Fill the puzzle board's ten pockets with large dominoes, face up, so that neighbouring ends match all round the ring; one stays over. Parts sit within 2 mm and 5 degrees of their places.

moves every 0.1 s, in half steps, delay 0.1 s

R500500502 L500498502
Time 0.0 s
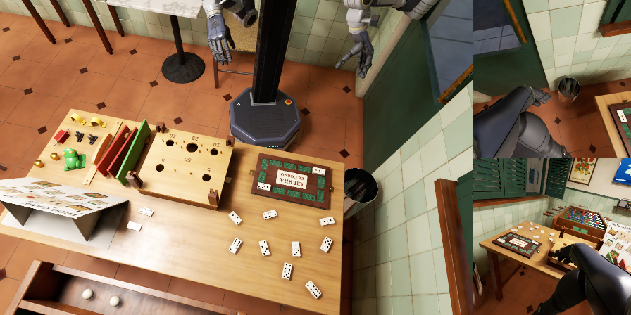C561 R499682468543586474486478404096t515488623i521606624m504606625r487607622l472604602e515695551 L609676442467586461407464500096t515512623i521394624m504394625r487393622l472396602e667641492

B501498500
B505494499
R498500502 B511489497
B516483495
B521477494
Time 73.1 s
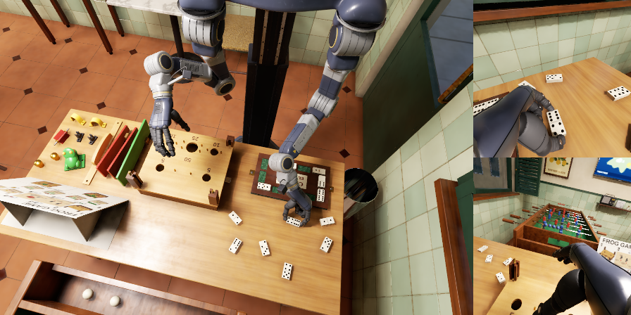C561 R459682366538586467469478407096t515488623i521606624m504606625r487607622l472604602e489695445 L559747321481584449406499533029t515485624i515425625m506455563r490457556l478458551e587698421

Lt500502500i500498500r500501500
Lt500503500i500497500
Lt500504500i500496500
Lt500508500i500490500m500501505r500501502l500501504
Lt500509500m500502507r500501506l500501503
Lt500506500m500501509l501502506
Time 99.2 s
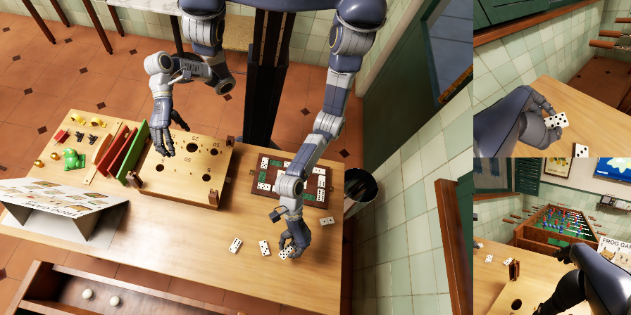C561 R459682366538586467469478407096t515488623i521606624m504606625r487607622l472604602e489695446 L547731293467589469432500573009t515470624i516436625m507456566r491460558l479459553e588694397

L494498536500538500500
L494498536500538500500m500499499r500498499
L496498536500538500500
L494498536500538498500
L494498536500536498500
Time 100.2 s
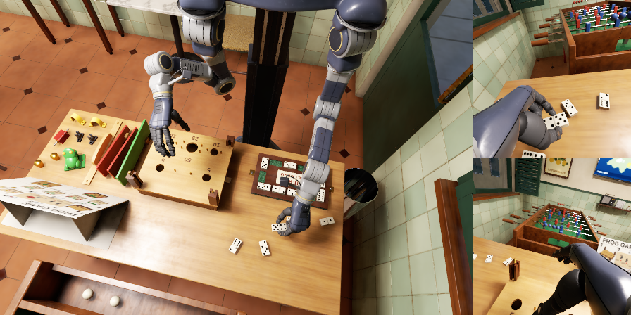C561 R459682366538586467469478407096t515488623i521606624m504606625r487607622l472604602e489695446 L543730313456590498495500600009t515470624i516436625m507455563r490458556l478459551e589697414

L492500535500538500500
L494498536500538500500t503484496r500499500
L494498536500536498500
L492498537500536498500
L492500535500538500500
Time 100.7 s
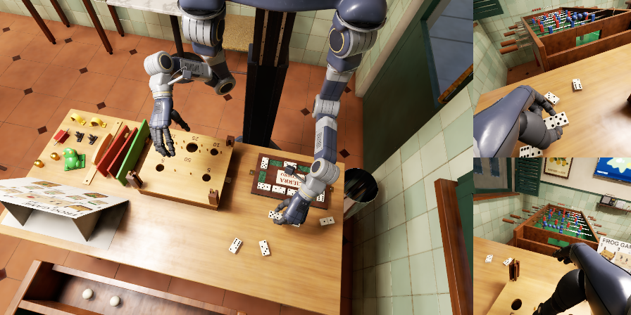C561 R459682366538586467469478407096t515488623i521606624m504606625r487607622l472604602e489695446 L541730322459590511527500596010t516470624i516436625m507455563r490457556l478459551e589698415

L494500536500538500500e514500488
L492500535500538498500
L492500535500536498500
L490498537500536500500
L492498537500538500500
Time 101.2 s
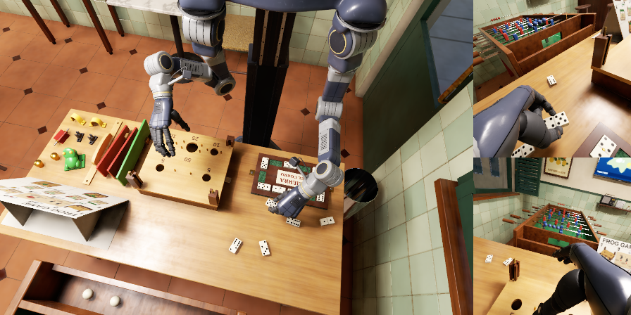C561 R459682366538586467469478407096t515488623i521606624m504606625r487607622l472604602e489695445 L538731333467591526561500579010t517470624i516436625m507455563r490457556l478459551e591697412

L492498537500538500500
L490498537500538500500
L490500537500536500500
L492500537498536500500
L492498537498536500500
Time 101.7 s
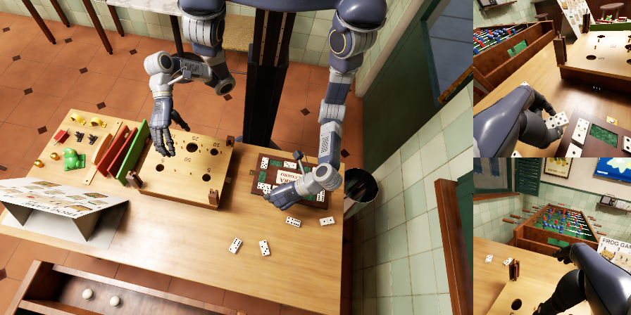C561 R459682366538586467469478407096t515488623i521606624m504606625r487607622l472604602e489695446 L536731343478591535585500553010t517470624i516436625m507455563r490457556l478459551e593697409

L492498537500538500500
L492500537500538500500
L492502537500536500500
L489504539500536500500
L490504537498536500500
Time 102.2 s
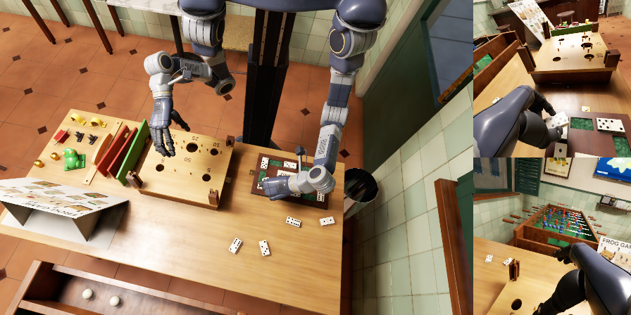C561 R459682366538586467469478407096t515488623i521606624m504606625r487607622l472604602e489695446 L534731353492592539598500520010t517470624i516436625m507455563r490457556l478459551e595696404

L492506537498538500500
L491510539500536500500
L492516537500534500500
L493524531500530500500
L494532521500520500500
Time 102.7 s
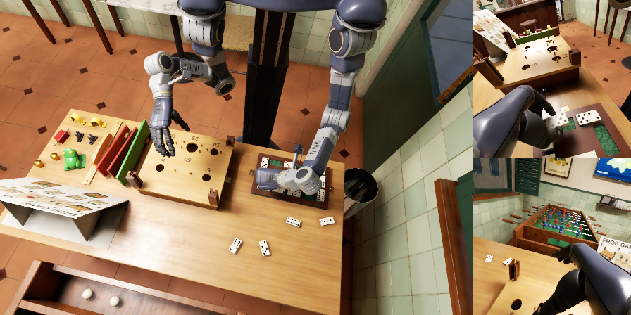C561 R459682366538586467469478407096t515488623i521606624m504606625r487607622l472604602e489695446 L532734363506592539599500486010t517470624i516436625m507455563r490457556l478459551e595695400

L498536512500510500500
L499524506498504500500
hold
hold
hold
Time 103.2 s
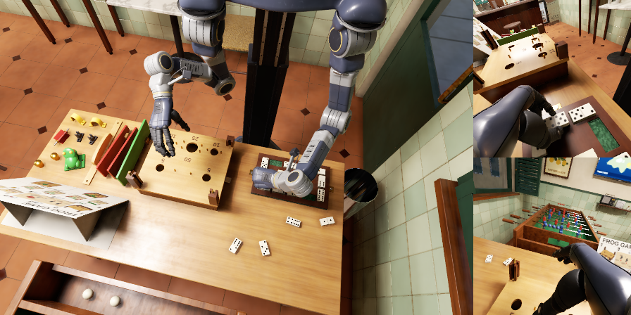C561 R459682366538586467469478407096t515488623i521606624m504606625r487607622l472604602e489695446 L531740365509592538598500479010t517470624i516436625m507455563r490457556l478459551e594695400

L502502502500502500500
L502506502
L500508502502502500500
L500506500
L500504500
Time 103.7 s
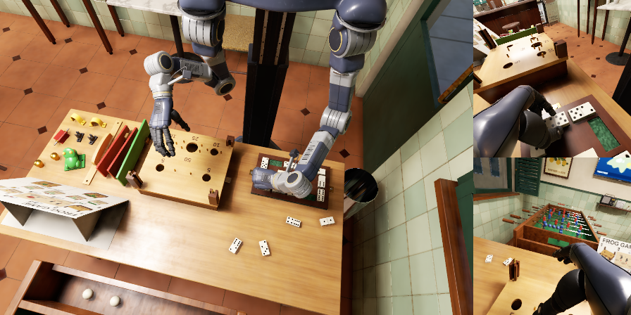C561 R459682366538586467469478407096t515488623i521606624m504606625r487607622l472604602e489695446 L531742365509592539597500477010t517470624i516436625m507455563r490457556l478459551e594695399

L502504502502500500500
L502504502504500499500
L500502500506500499500
hold
hold
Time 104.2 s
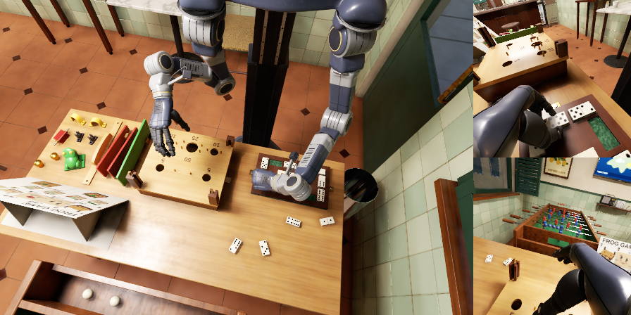C561 R459682366538586467469478407096t515488623i521606624m504606625r487607622l472604602e489695446 L531743365510590542597500477010t517470624i516436625m507455563r490457556l478459551e594694397

Lt500484495
hold
hold
hold
L502502502
hold
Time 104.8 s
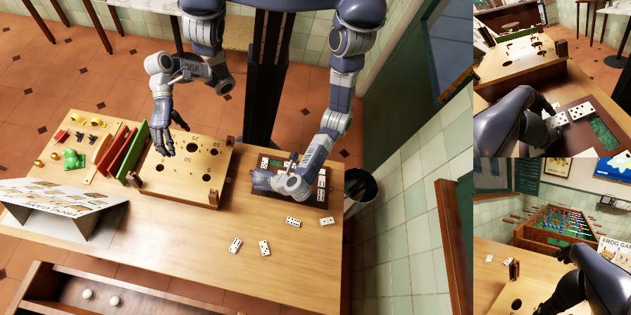C561 R459682366538586467469478407096t515488623i521606624m504606625r487607622l472604602e489695446 L531743365510590542597500477010t517470624i516436625m507455563r490457556l478459551e594694397

hold
hold
Ri499500500m500493500r500499500
Ri497500500m500467494r500480501l501492504
Ri495500500m501444473r501448487l503463506
Ri495500500m502448456r502437457l507439486
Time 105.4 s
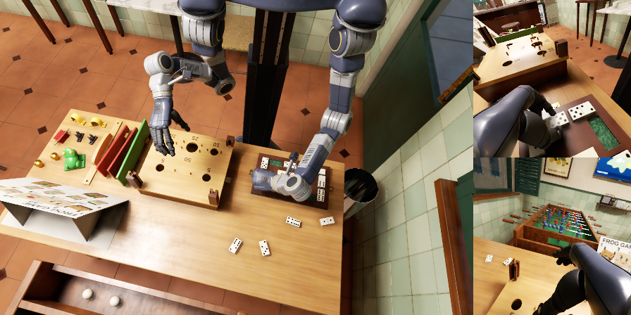C561 R459682366538586467469478407086t515488623i518605624m505573619r488584622l473593607e489695446 L531743365510590542597500477009t517470624i516435625m507455563r490457556l478459551e594694397

Rm501471460r502456447l507445457
Rm501491478r502484459l505472452
Rm501498493r501498486l501496471
Rm501499494r500500498l500501493
Rm500500495r500500498l500500498
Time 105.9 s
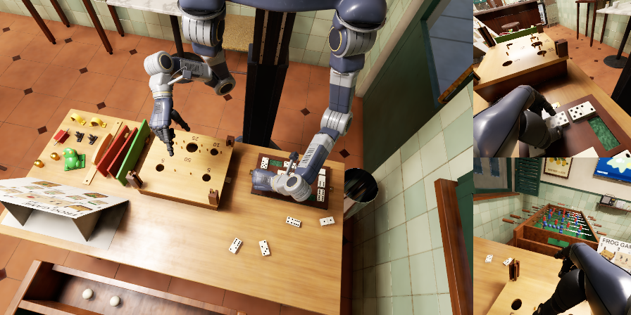C561 R459682366538586467469478407072t515488623i515605624m506543579r490539569l479539562e489695446 L531743365510590542597500477009t517470624i516435625m507455563r490457556l478459551e594694397

Rt500503501i500492502r500501496l500500498 Lt499488496i501513496
Rt500511502i500483502 Lt500495499i501505499
Rt500511501i500484501 Lt500501500i500499500
Rt500512500i500489500 L502502502t500502500i500498500
Rt500510500i500490500 Lt500503500i500497500
